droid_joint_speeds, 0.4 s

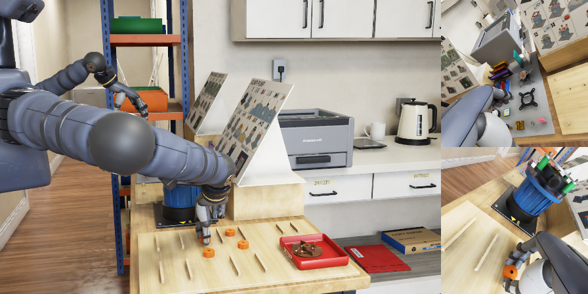R joints 87 80 -109 112 114 -41 -54, 425 -291 27, 1 4 -100, 37 93 4, 18, tips 15 27 125, 24 59 126, 6 61 125, -10 40 59, -21 40 54. L joints 66 71 -41 126 70 -91 47, 471 305 240, 0 0 -100, -100 0 0, 96, tips 15 12 123, 21 -106 124, 4 -106 125, -13 -107 122, -28 -104 102. Torso joints 636. Base. Camera -62 -1149 446, 52 83 -20, 85 -53 -1

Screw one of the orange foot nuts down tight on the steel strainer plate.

[0.20, 0.00, 0.07, -0.02, 0.17, -0.34, -0.17, 0.97, 0.002, 0.000, -0.002, -0.001, -0.004, -0.001, 0.000, 0.000, 0.000, -0.002, 0.004, -0.005, -0.001, 0.002, -0.003, -0.02, 0.00, -0.01, 0.00, -0.01, 0.02, 0.00, 0.00, 0.000, 0.000, 0.000, 0.000, 0.000, 0.000, 0.000, 0.000, 0.000, 0.000, 0.000, 0.000, 0.000, 0.000, 0.000, 0.006, 0.000, 0.000, 0.000]
